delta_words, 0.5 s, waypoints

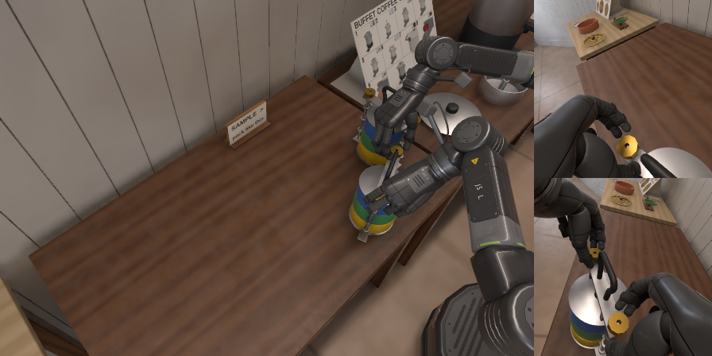R 293 691 585, 15 94 -32, -91 0 -41, 39, tips 15 20 125, 24 74 126, 6 74 126, -10 41 66, -21 39 60. L 233 692 453, -20 94 27, 81 0 59, 39, tips 15 -20 125, 24 -74 126, 6 -74 125, -10 -40 66, -21 -39 59. Base. Camera 883, -1 81 59, 100 1 0

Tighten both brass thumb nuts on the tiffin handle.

R away 1 tipaway 0 close 14t500508500i500491500m500491500r500500499l500500500 L right 0 tipaway 0 close 14t500492500i500510500m500507500r500500500l500500500 B500500500
